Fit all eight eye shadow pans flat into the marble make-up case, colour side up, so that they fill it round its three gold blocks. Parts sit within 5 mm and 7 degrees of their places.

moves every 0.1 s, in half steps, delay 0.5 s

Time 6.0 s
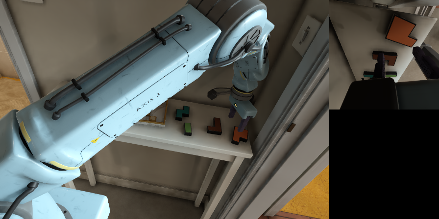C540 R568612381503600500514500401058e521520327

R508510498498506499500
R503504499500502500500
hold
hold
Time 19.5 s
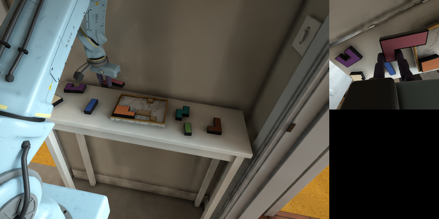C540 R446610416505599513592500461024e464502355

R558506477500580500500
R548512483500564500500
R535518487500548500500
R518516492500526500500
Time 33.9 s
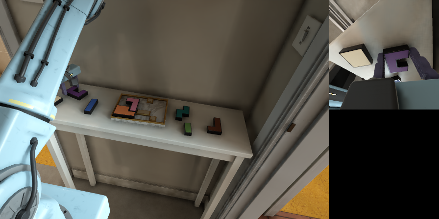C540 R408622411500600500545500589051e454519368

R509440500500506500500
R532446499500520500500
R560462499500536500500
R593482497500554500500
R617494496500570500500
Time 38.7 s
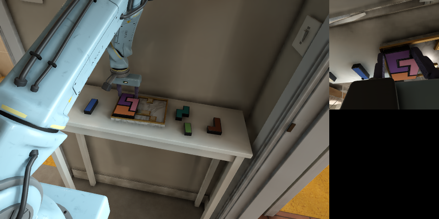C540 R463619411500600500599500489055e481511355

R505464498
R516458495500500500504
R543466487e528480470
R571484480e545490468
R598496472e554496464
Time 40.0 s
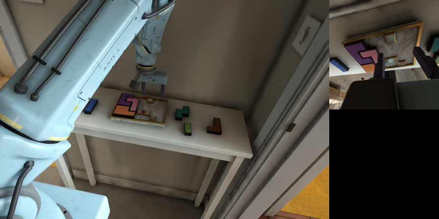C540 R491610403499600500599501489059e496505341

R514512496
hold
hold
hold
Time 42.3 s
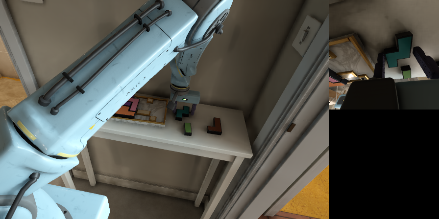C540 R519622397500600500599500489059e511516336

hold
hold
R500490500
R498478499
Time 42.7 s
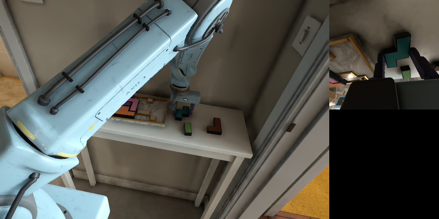C540 R519622396500600500599500489051e511516336

R497458501500498500500
R495444502500494500500
R483450502499478502500
R470468501499458502500
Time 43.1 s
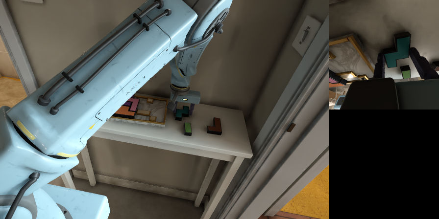C540 R519622396500600500599500489050e511516336

R457486504500440500500
R447494505500426500500
R440500506500420500500e499500502
R440500506500420500500e501502503
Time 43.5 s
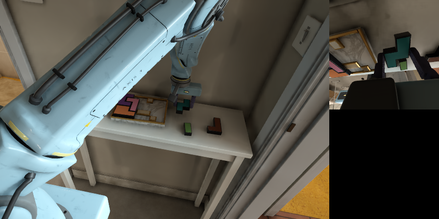C540 R518612397500600501600500493050e509511334

R441500504500418500500
R440500506500418500500
R440504506499420502500
R443506505499424502500
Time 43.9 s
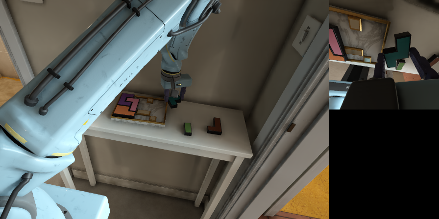C540 R508609397500600500592500540050e507508333

R455512503500438500500
R467518502500454500500
R481516501500474500500
R493508501e508510502
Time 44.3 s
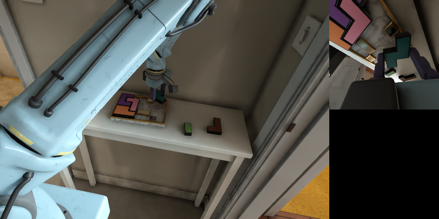C540 R495610398500600500551500586050e506508334

R500502500e508508498
R503502499502500501500e503502499
hold
R500500500500500500500
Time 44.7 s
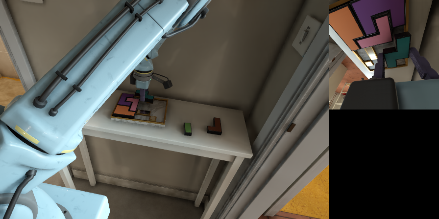C540 R486613399500600500511500599050e504510338

hold
hold
hold
hold
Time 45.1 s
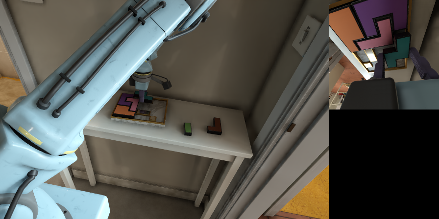C540 R485613399500600501510499600050e505511338

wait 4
R502502501
R502506501
R500510500
R498512499
R496514498
R498514499502498501500
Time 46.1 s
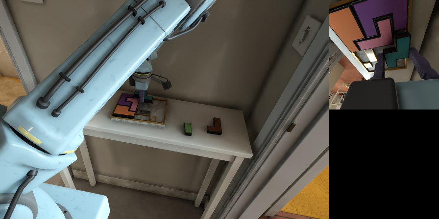C540 R485613399500600500510500600050e505511338

R500512500
R502510501
R499508502
hold
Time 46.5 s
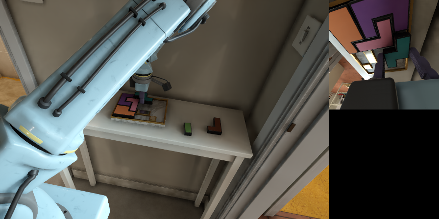C540 R485615399500600500510500600050e505512339

R500500500
hold
hold
R501500498500500500510
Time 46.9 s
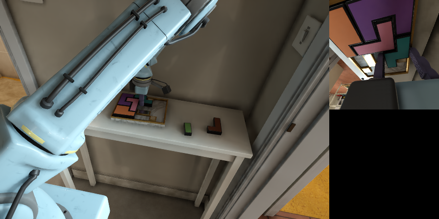C540 R485618399499600501509499600050e506514340

R499500497500500500504
hold
R500500500
hold
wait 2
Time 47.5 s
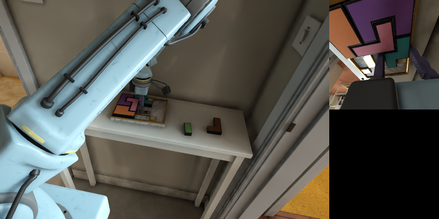C540 R485619399499600501509499600052e506514340

hold
R500490500
R500478500500502500500
R496462500500504500500
R486454501500510500504
R454464504500528500500
R423482508498546499500
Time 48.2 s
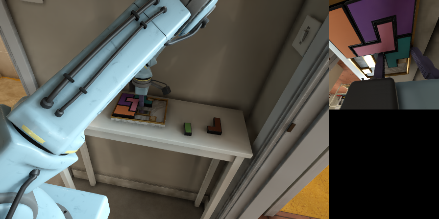C540 R485619399499600501509499600055e506514340

R397494509498560499500e421472539
R385498510500570500500e408474543
R382498511500574500500
R382500511500574500500
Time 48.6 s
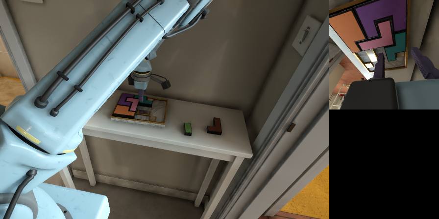C540 R484611399499600501513499599055e504509337

R378500510500576500500
R371500511500578500500
R368500512500580500500
R370500513500582500500e401504526
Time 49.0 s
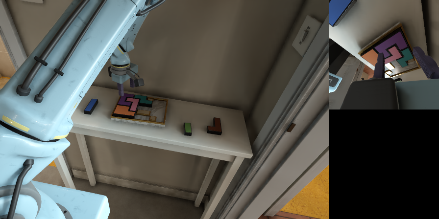C540 R463609400500600501553500585059e488503344

R372504512500580500500e402512524
R374510513500578500500e399518522
R387520511502570501500e407524520
R414528507502554501500
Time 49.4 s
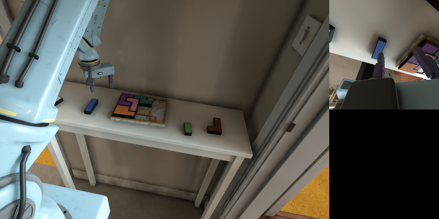C540 R436609402500600500590500543059e467501352

R448524503500534500500
R476516503500514500500
hold
R502504501
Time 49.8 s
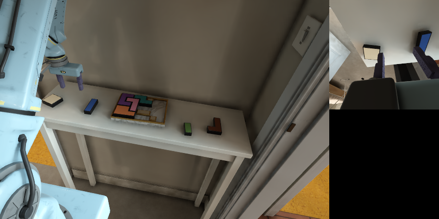C540 R408610405500600500599500484059e445503357

hold
hold
hold
hold
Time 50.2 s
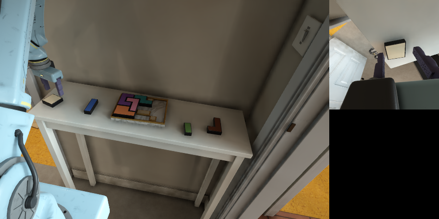C540 R395615406500600500591500458059e433507360

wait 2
R499506497500502500500
R498512495
R498520495
R499522497
R501522498
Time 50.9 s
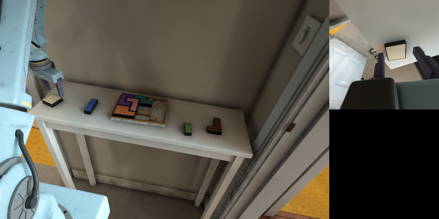C540 R395615406500600500591500458059e433508360

R501518498
R500512500
R500508500
hold
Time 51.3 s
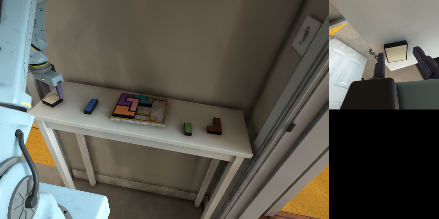C540 R395619405500600500590500457059e433509361

hold
R502498501500500500489
hold
R500500500
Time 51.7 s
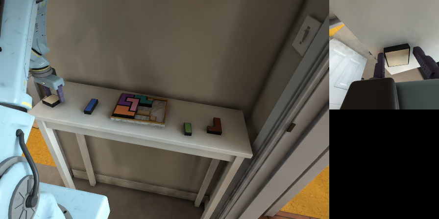C540 R395622405500600500590500457059e432511362

hold
hold
R500500500500500500496
hold
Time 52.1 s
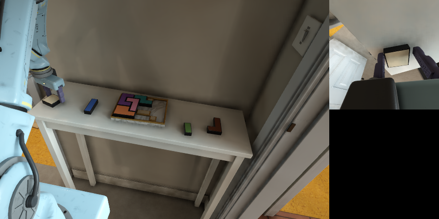C540 R395622405500600500590500457055e432511362

hold
R500492500
R500480500
R500456500
R507438499
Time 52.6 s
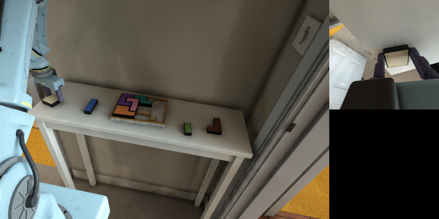C540 R395622405500600500590500457050e432511362

R530438500500498500500
R556454501497494501500
R592476503499490502500e569478486
R618492501500488500500e583484486
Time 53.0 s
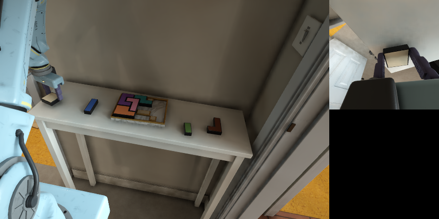C540 R395619405500600500590500457050e432510361

R632498502500488500500e586488485
R632500502500488500500e584492484
R633500503500488500500e585496483
R632500502500488500500e581500481
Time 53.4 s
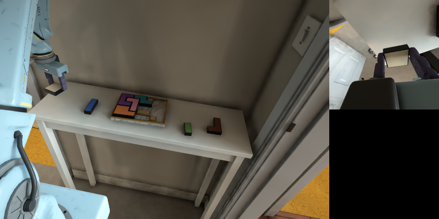C540 R404607405500600500592500460050e438502356

R633500503500486500500e581502478
R632500502501486498500e579506477
R631500503501488498500
R631502503500488500500
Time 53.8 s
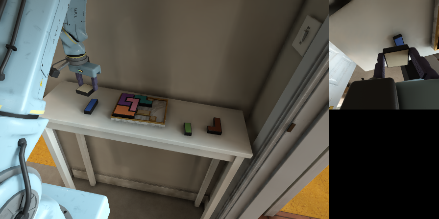C540 R432607406499600500595501469050e457499353

R632506502500488500500
R625512500500488500500
R600520500500490500500
R574526502500492500500
